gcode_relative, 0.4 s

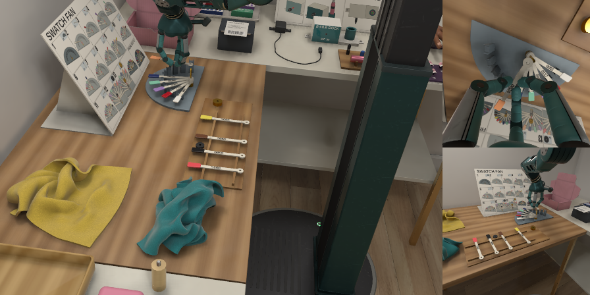R 460 -164 78, 0 0 -100, 17 99 0, 10, tips 0 -16 152, 10 6 151, -10 6 151. Base. Camera 196 1151 766, 6 -80 -60, -99 -13 7

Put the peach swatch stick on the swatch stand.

G91 G1 X-2.3 Y9.3 Z-3.4 A0.0 B0.0 C-0.2 S0.0
